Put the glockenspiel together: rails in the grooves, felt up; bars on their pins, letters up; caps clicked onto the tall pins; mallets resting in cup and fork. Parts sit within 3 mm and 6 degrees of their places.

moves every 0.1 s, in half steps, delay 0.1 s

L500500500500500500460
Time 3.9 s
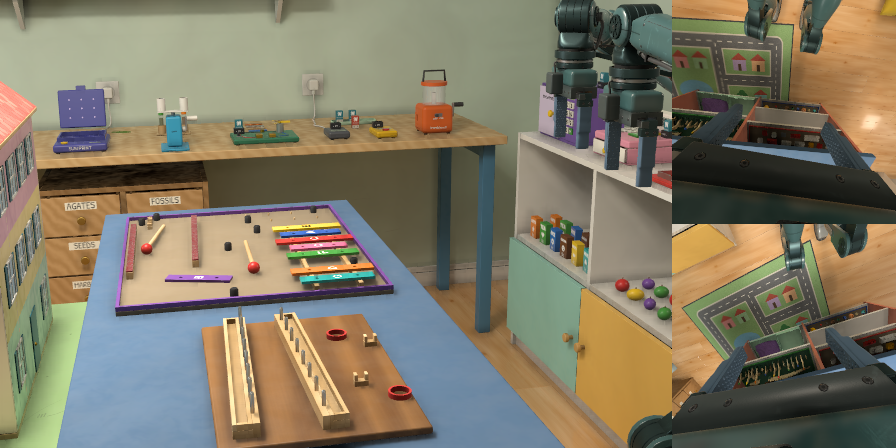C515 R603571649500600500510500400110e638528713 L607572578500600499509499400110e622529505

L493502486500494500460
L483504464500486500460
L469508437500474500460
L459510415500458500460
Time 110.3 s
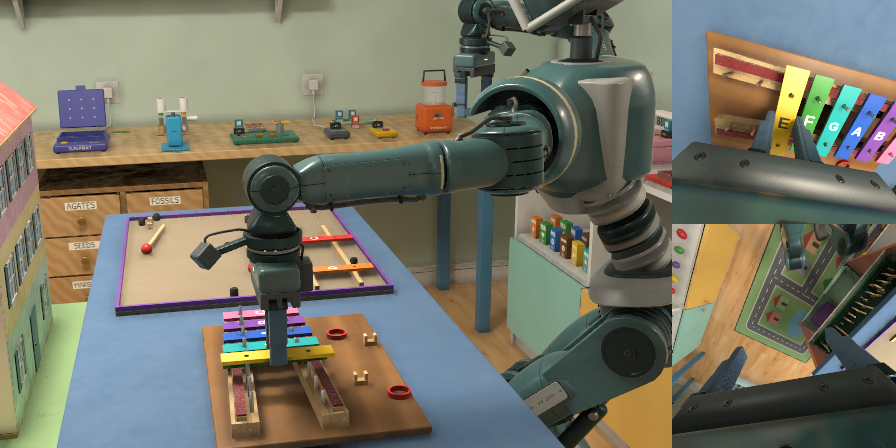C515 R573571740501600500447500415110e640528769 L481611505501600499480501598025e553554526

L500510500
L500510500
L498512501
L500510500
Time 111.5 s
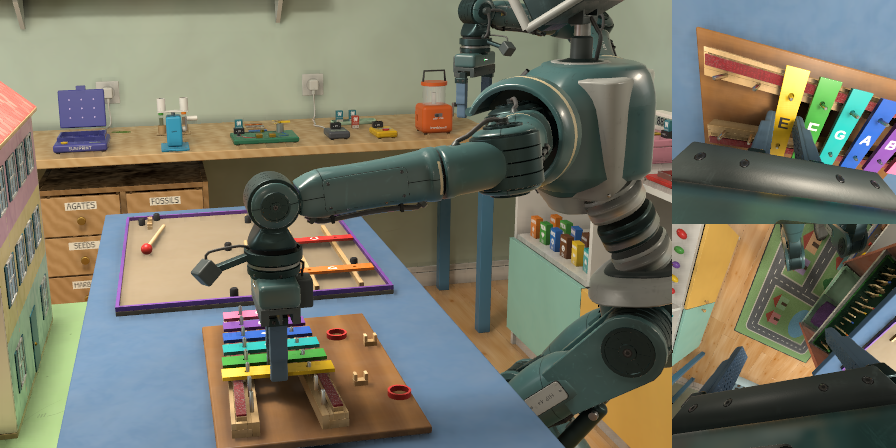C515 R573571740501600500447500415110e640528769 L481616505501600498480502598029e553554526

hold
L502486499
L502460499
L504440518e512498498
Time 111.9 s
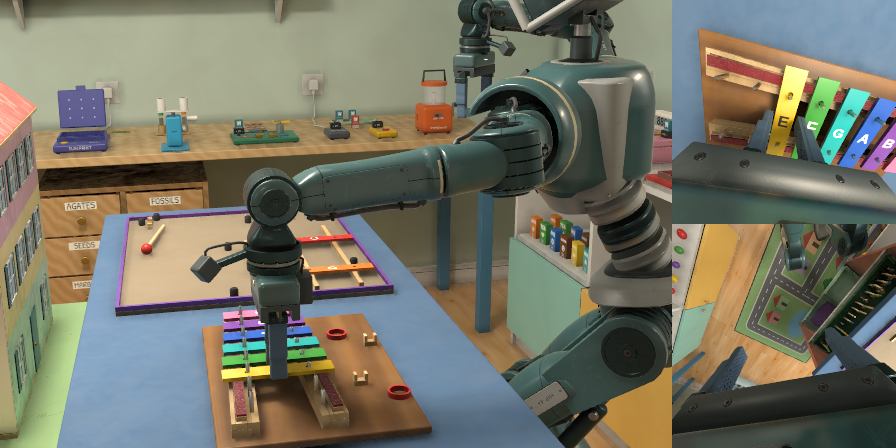C515 R572571740501600500447500415110e640528769 L481612505500600498480502598031e553553526

L506430549
L510442583
L514468614502500499500
L517490628e520496497
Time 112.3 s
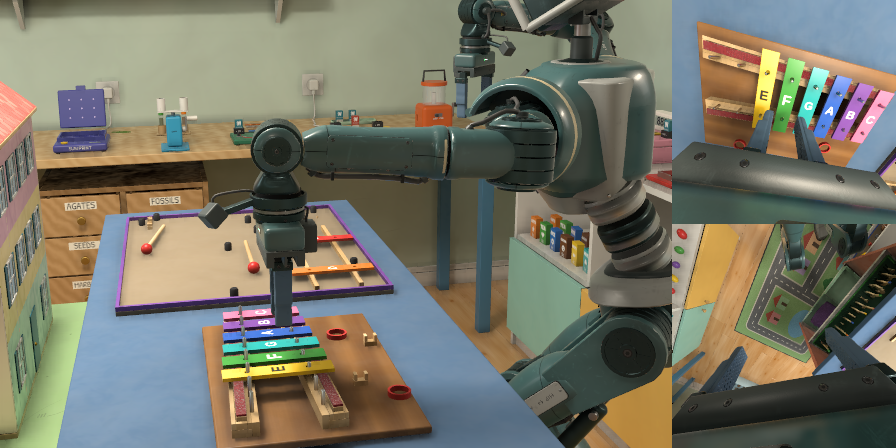C515 R573571740501600500447500415110e640528769 L482601518500600498480502598031e557552526

L518498631e504506499
L517500634
L518502636
L518502636
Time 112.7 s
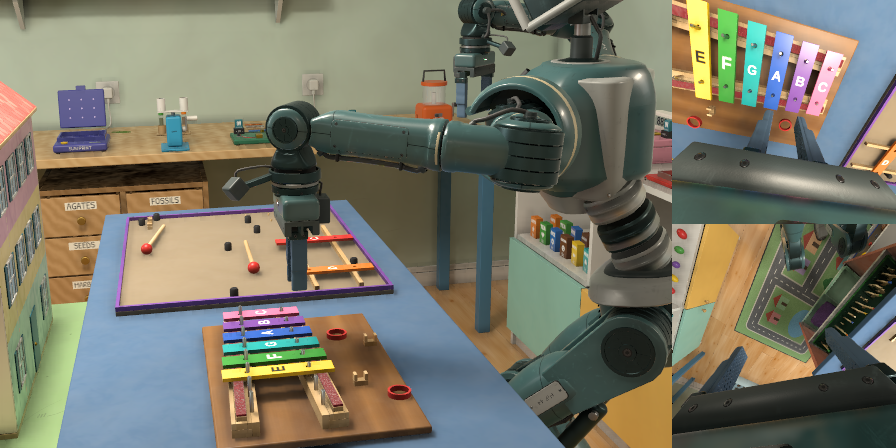C515 R572571740501600500447500415110e640528769 L487601550500600498480502598031e557552526

L517500634e453508510
L517500634504500499500e441512514
L518502636e427518521
L517502634
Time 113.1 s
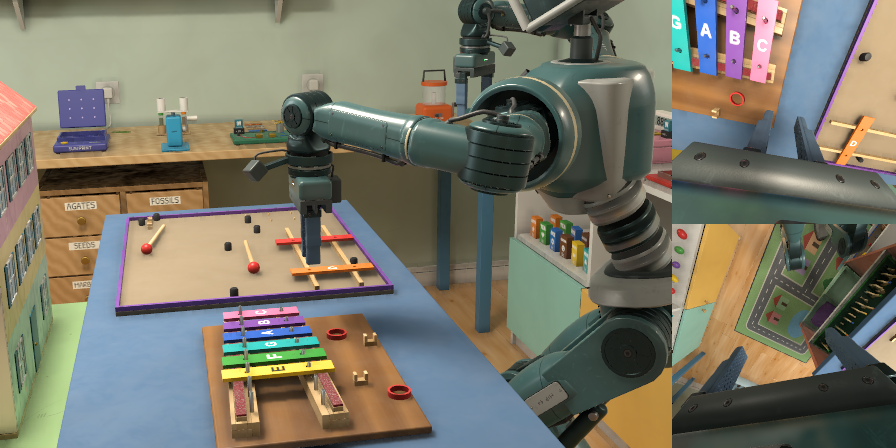C515 R573571740501600500447500415110e640528769 L490601579500600499480501598031e545554528

L517500632
L517500628
L516502619
L513506604
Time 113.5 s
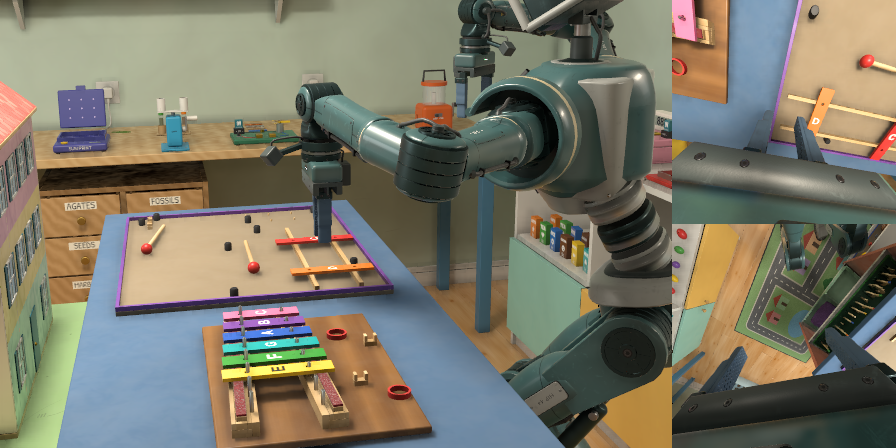C515 R572571740501600500447500415110e640528769 L494601606500600500480500598031e525558539

L511512585
L509518561
L506524534
L502520516
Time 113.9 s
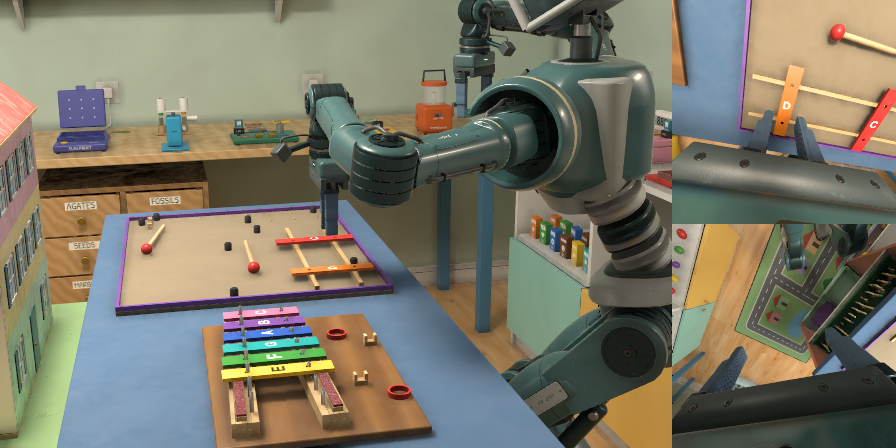C515 R572571740501600500447500415110e640528769 L495604619500600500480500598031e515561547

L499510504
hold
hold
hold
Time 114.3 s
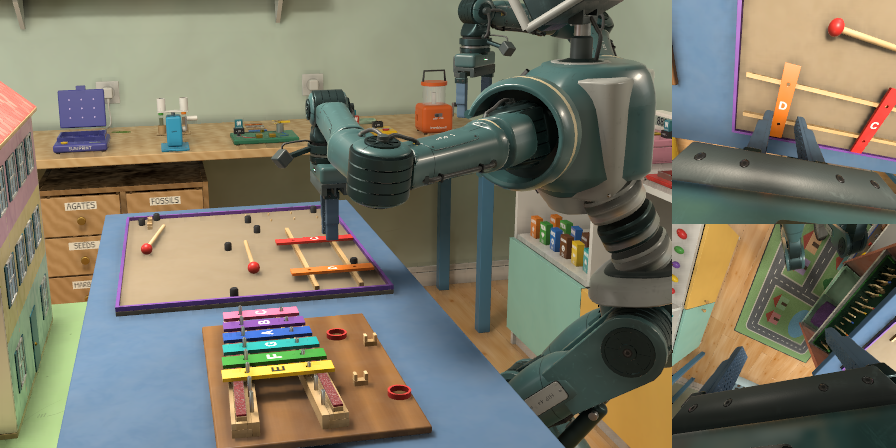C515 R573571740501600500447500415110e640528769 L495606620500600500480500598031e514562548

hold
L502516499499500498507
L502534499
L502548499499500498500
L502550499
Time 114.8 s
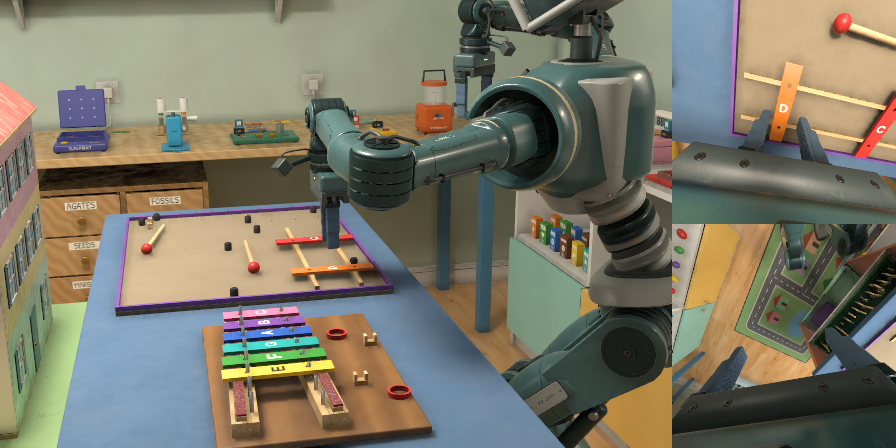C515 R572571740501600500447500415110e640528769 L496610620501600500480500598038e514563548

L502546499
L500540500
L500530500
L500522500
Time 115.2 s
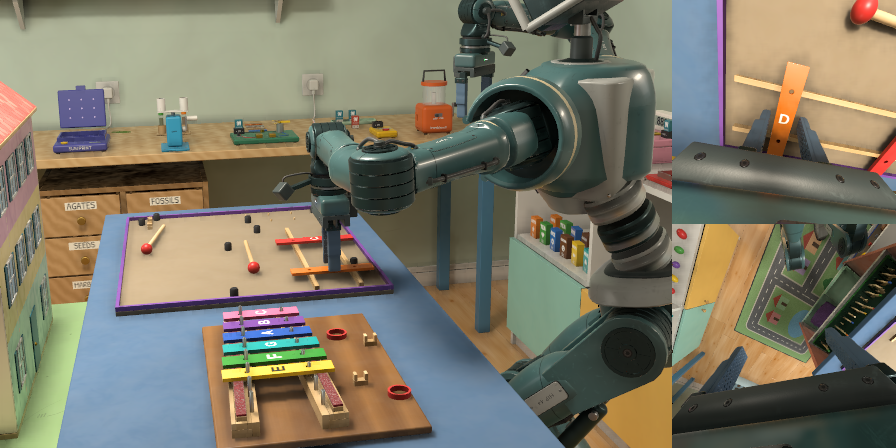C515 R573571740501600500447500415110e640528769 L496620620501600500480501598038e515564547

hold
hold
L500500500
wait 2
L500500500499500498462
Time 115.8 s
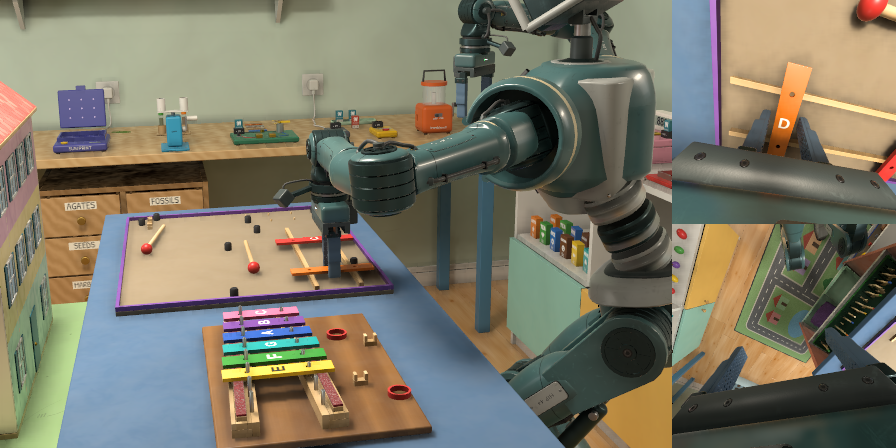C515 R573571740501600500447500415110e640528769 L496622620501600500480500598038e515565547

hold
hold
hold
hold
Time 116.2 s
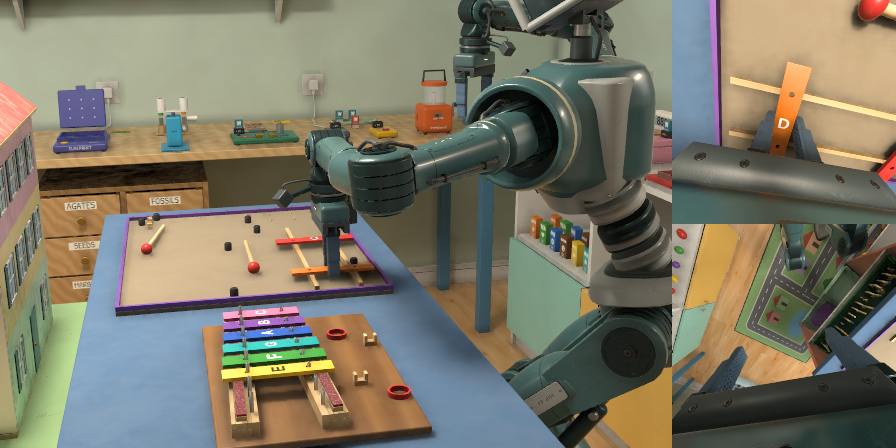C515 R572571740501600500447500415110e640528769 L496622620502600499480501598025e515565548

hold
L500486500
L500460500
L499432485
L496412465
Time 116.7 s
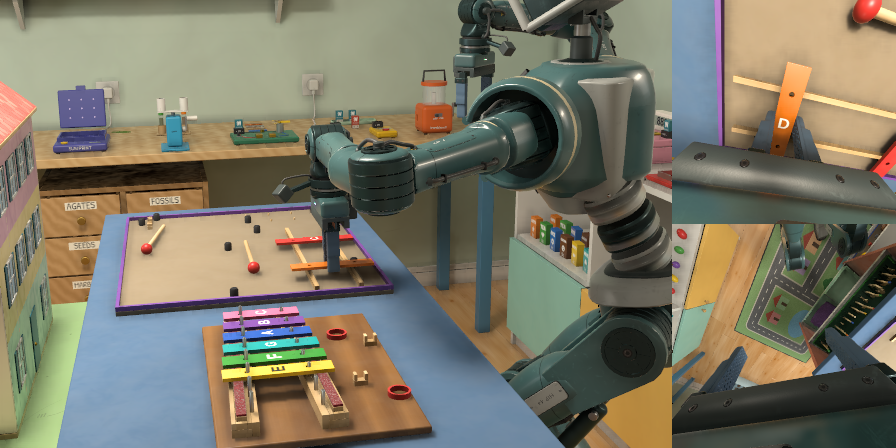C515 R572571740501600500447500415110e640528769 L496618620502600500480501598025e515564548

L493420432
L490448398500500500500
L487476377501500502500
L484492370e604472440
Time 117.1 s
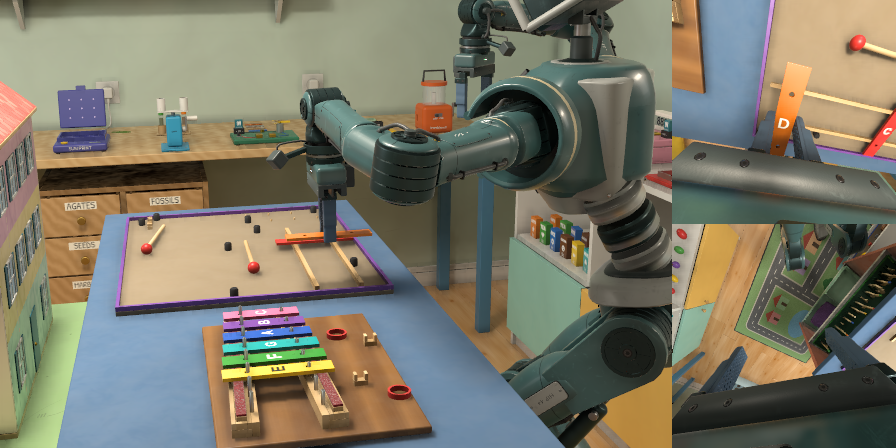C515 R572571740501600500447500415110e640528769 L494602603501600500480501598025e531556535

L486498369e602482452
L486500369501500502500e594486465
L485502367e582486475
L483502368e567486485
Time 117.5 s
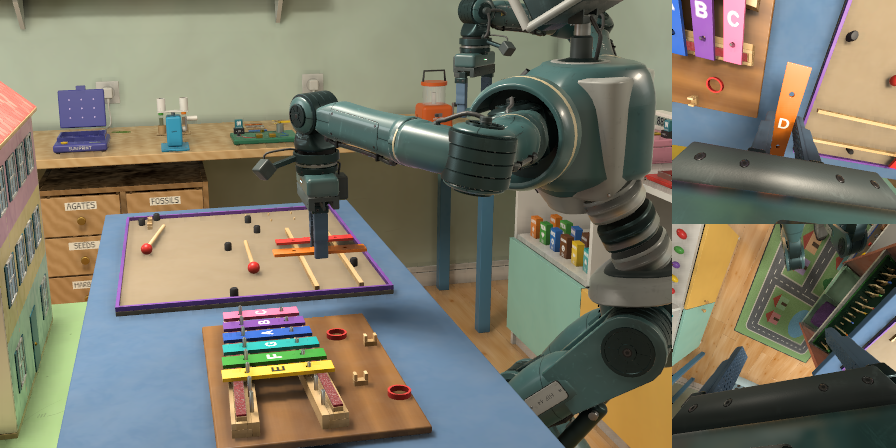C515 R572571740501600500447500415110e640528769 L492602578501600500480500598025e547553528

L484500370e554490490
L486498369501500502500e544494493
L486500369e532498495
L486502369e512504498
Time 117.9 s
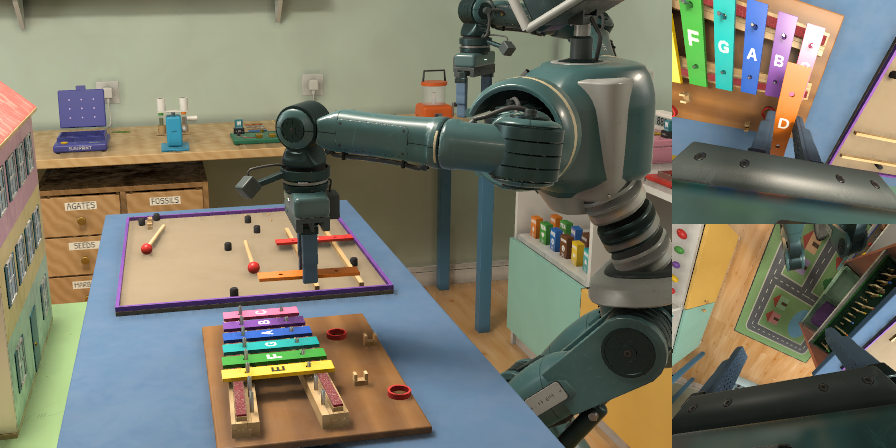C515 R572571740500600500447500415110e640528769 L489602550501600501480499598025e560551525

L484500370
L484500370
L484502374499502503500
L485504384
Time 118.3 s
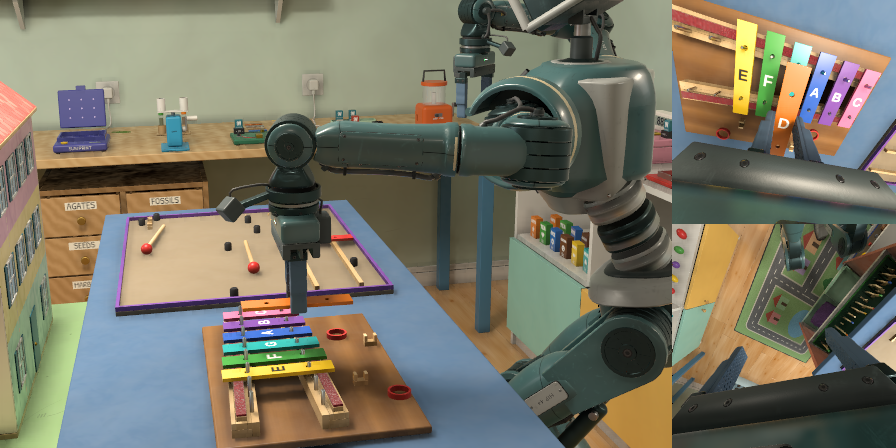C515 R573571740500600500447500415110e640528769 L486602521501600502480498598025e561551525

L486510401
L487520422e460514506
L490526446
L493530473
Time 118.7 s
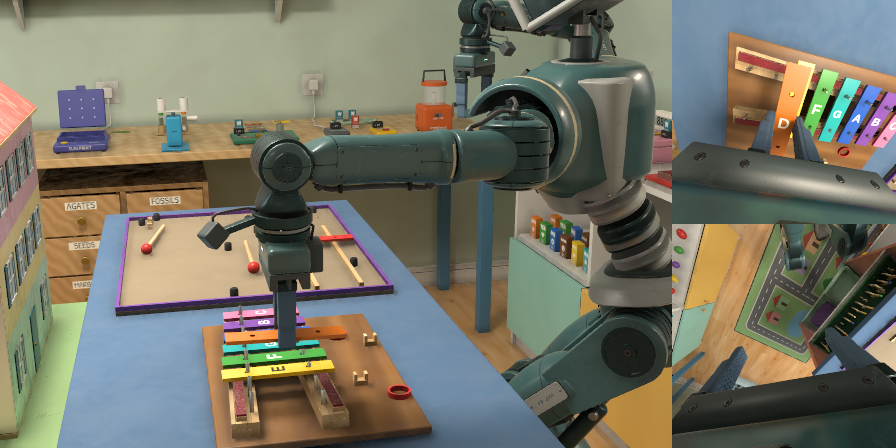C515 R573571740500600500447500415110e640528769 L484604499500600502481498598025e554552526

L495524491
L496512499
L498502501
hold
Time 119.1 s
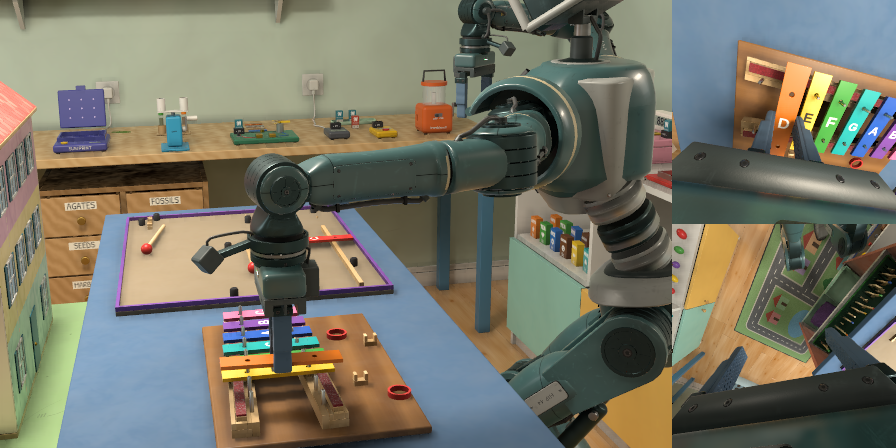C515 R572571740501600500447500415110e640528769 L483609496500600501481499598025e551554527

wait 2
L500506500499498498500
L500512500
L500512500
L500510500
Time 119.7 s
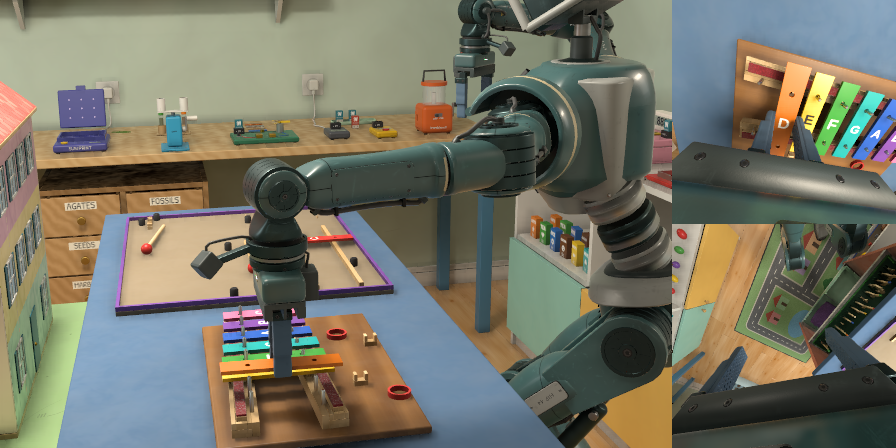C515 R572571740501600500447500415110e640528769 L483611495501600501480499598025e551554527

L501508502499500498500
L501508502
L500510500
L500510500
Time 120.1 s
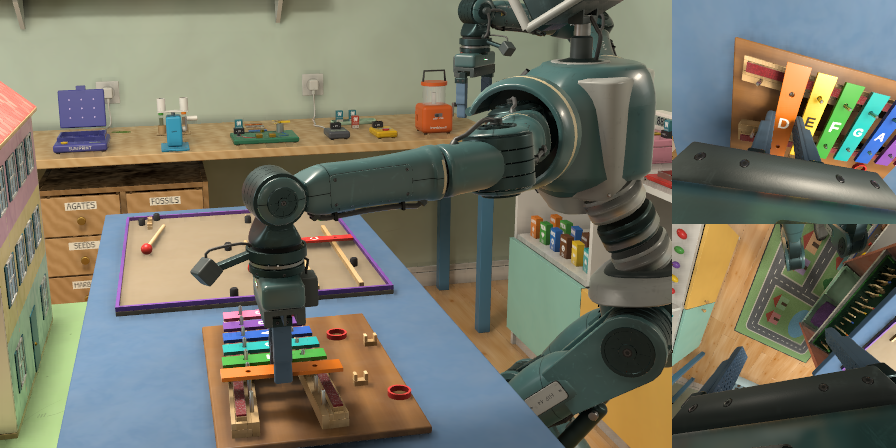C515 R572571740501600500447500415110e640528769 L483612496502600501480500598025e551554527

L500510500
L500510500
L500510500
L500510500
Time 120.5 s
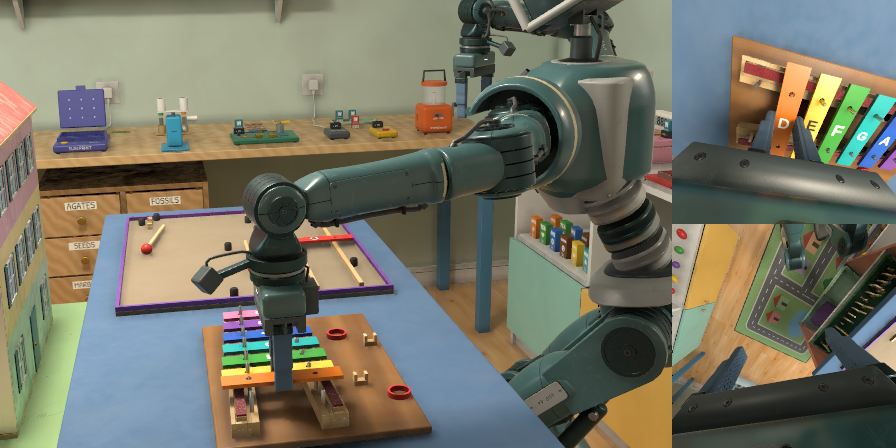C515 R572571740501600500447500415110e640528769 L483615496501600501480499598025e550555527

L500508500
L500506500
L500504500
hold
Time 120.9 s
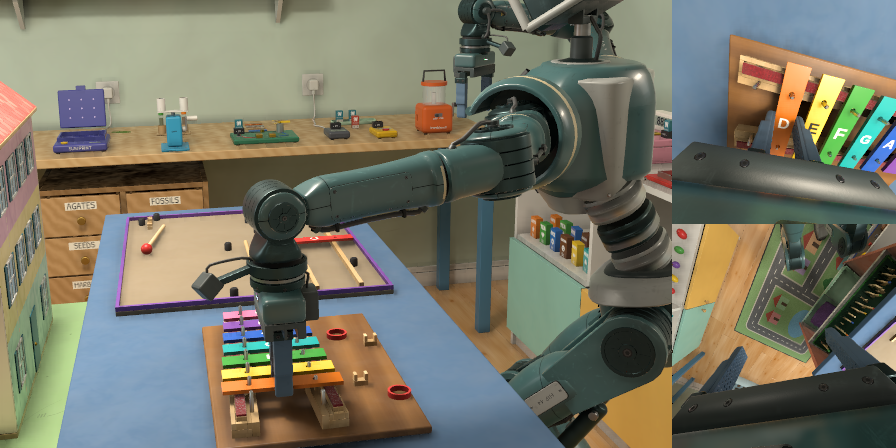C515 R572571740501600500447500415110e640528769 L483616496501600501480499598025e550555527

hold
hold
L500500500500500500510
L500500500500500500506
hold
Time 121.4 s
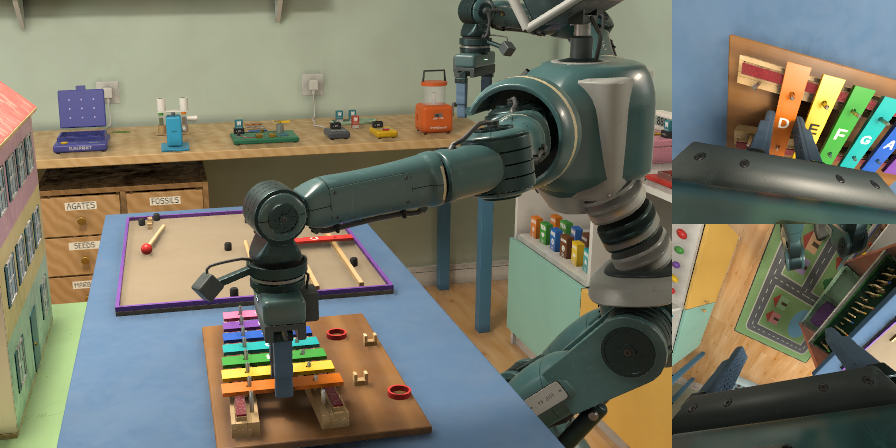C515 R573571740501600500447500415110e640528769 L483617496501600501480499598031e550555527

hold
L500486500
L500460500
L502440516
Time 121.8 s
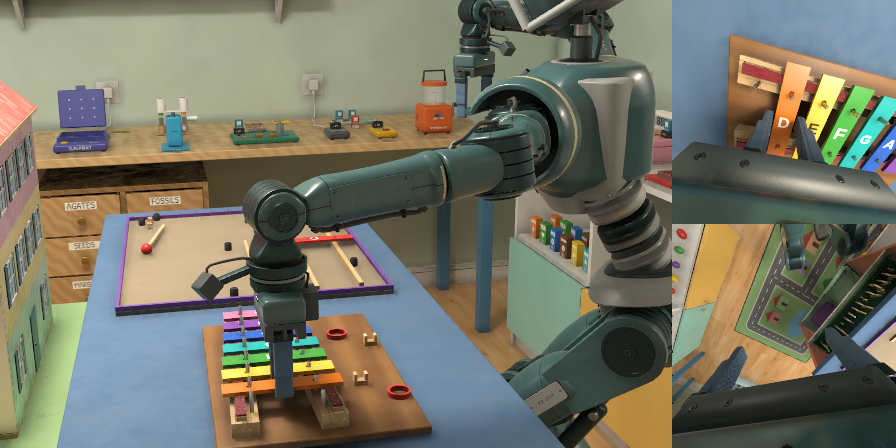C515 R572571740501600500447500415110e640528769 L483614496501600501480499598031e551554527

L501428546e524490496
L503440582
L503466611
L504490626
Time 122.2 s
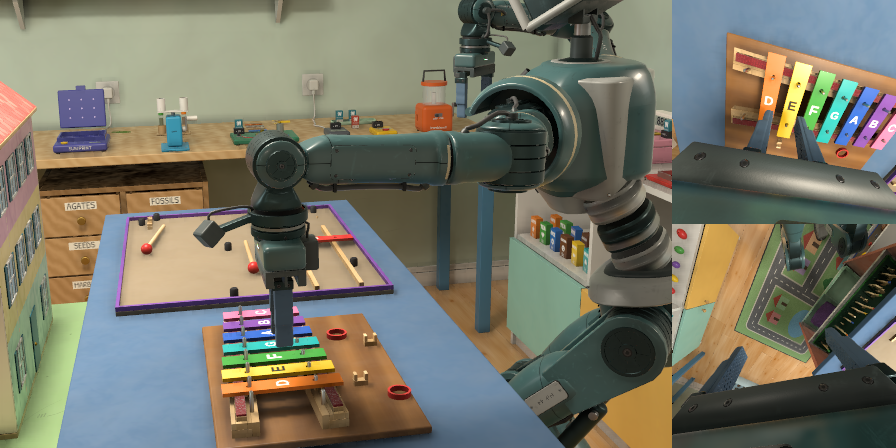C515 R572571740501600500447500415110e640528769 L483602505501600500480500598031e555552526

L502498633e512502498
L503500635e502506499
L503500635e490504501
L503502635e476502504
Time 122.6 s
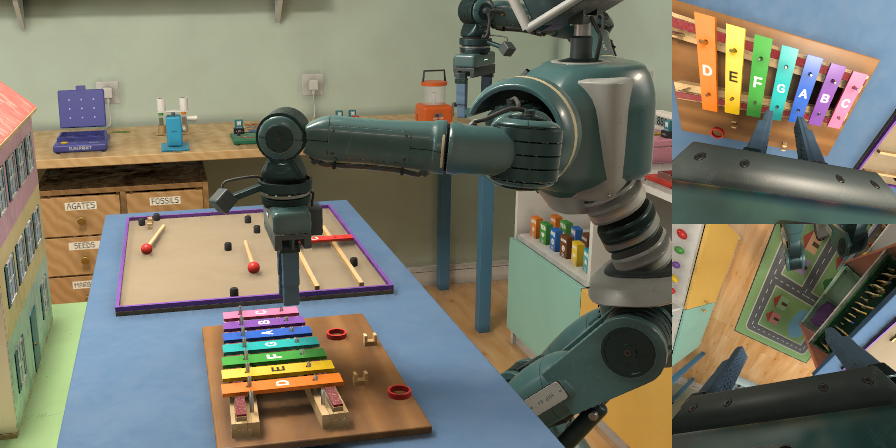C515 R573571740501600500447500415110e640528769 L484600533501600500480500598031e558552525

L503502635e464508506
L502502633
L502500633
L504502632
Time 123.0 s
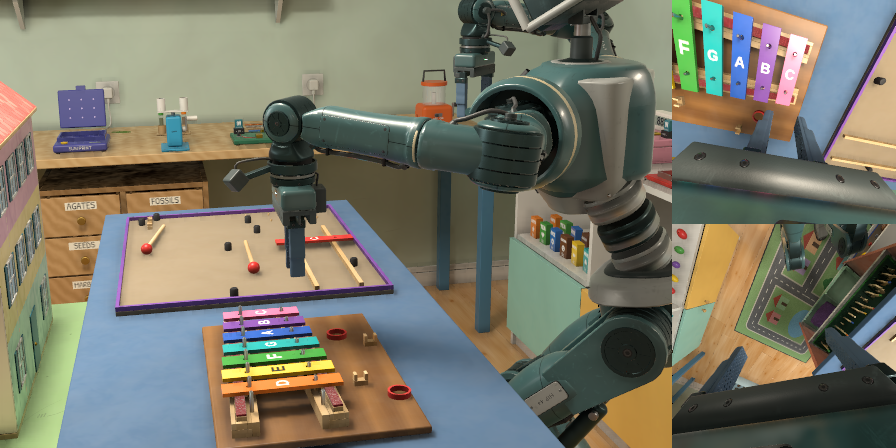C515 R572571740501600500447500415110e640528769 L484601561500600500480500598031e551553527

L504500632
L504500632
L504500632
L504500632500500500500
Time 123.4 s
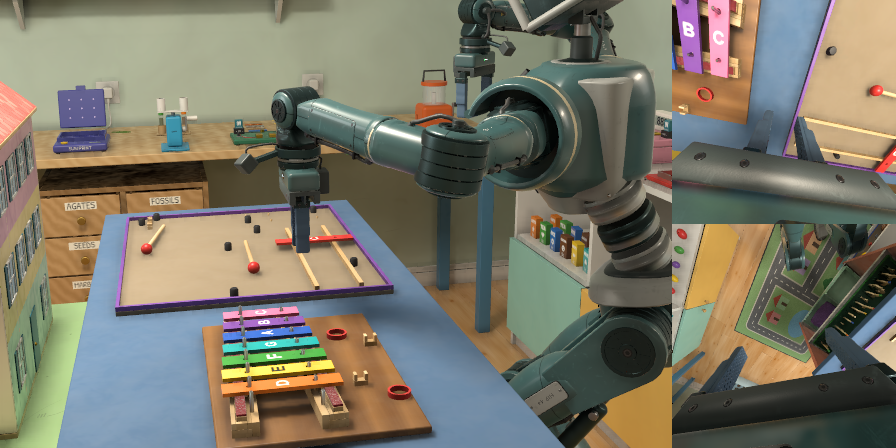C515 R573571740501600500447500415110e640528769 L485601593500600500480500598031e529557536

L502500633
L502500633e405524591
L503500630e414516600
L503500630500500500500
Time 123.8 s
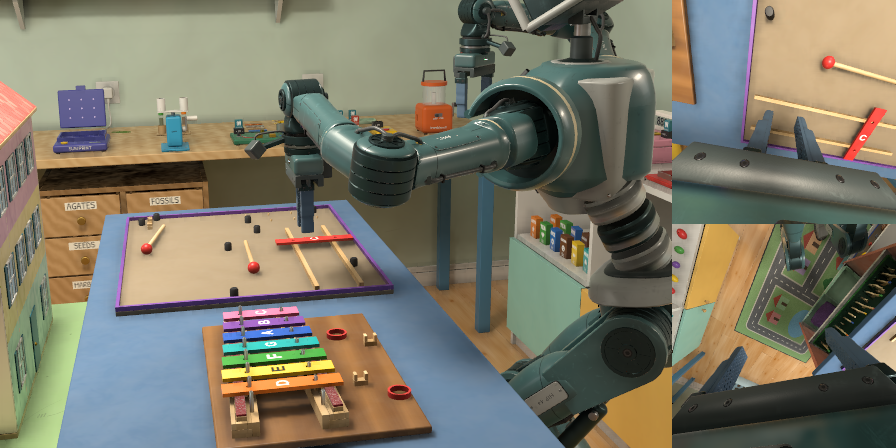C515 R572571740501600500447500415110e640528769 L485601622500600500480500598031e508562555

L503500630
L502500626
L503502618
L504506602e473488592
